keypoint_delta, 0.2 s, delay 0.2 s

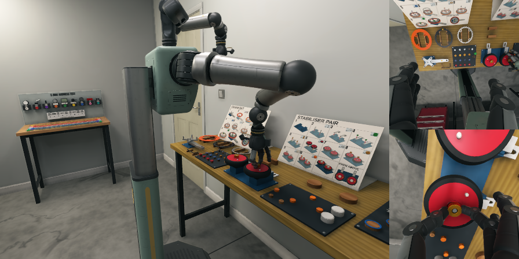R 279 400 902, 4 100 4, 68 -6 73, 18, tips 0 -18 142, 23 78 145, 0 18 146, -23 78 145. L 164 -34 1353, 0 100 0, 36 0 -93, 126, tips 0 76 145, 23 -74 147, 0 -74 147, -23 -74 147. Base. Camera 495, -1 24 97, 100 3 0

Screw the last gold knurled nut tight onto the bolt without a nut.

R501499501497500496503500503t500498500i500500500m500502500r500500500 L502500500 B500500500
